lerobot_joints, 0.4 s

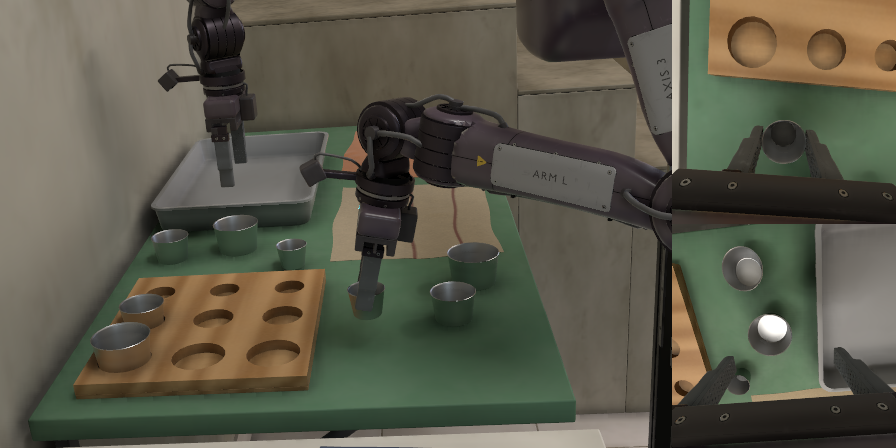R joints 82 36 -96 71 -77 -3 125, 559 -239 132, 0 0 -100, 0 -100 0, 110. L joints -18 20 -29 125 -1 -88 36, 342 112 73, 22 1 -97, 1 -100 0, 46. Torso joints 837. Base. Camera 272 1133 556, 9 -93 -36, -99 -7 -8
{"right_j1.pos": 82.1, "right_j2.pos": 36.4, "right_j3.pos": -96.4, "right_j4.pos": 71.4, "right_j5.pos": -77.4, "right_j6.pos": -2.5, "right_j7.pos": 125.3, "right_grip.pos": 100, "left_j1.pos": -17.8, "left_j2.pos": 20.1, "left_j3.pos": -29.5, "left_j4.pos": 124.5, "left_j5.pos": -0.7, "left_j6.pos": -88.4, "left_j7.pos": 36.3, "left_grip.pos": 42, "t1.pos": 837.1, "forward.pos": 0.0, "left.pos": 0.0, "turn_left.pos": 0.0}

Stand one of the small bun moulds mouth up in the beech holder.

{"right_j1.pos": 82.1, "right_j2.pos": 36.4, "right_j3.pos": -96.4, "right_j4.pos": 71.3, "right_j5.pos": -77.4, "right_j6.pos": -2.5, "right_j7.pos": 125.3, "right_grip.pos": 100, "left_j1.pos": -4.8, "left_j2.pos": 11.8, "left_j3.pos": -32.0, "left_j4.pos": 116.0, "left_j5.pos": -1.4, "left_j6.pos": -94.9, "left_j7.pos": 35.7, "left_grip.pos": 39, "t1.pos": 837.1, "forward.pos": -0.1, "left.pos": 0.0, "turn_left.pos": 0.0}
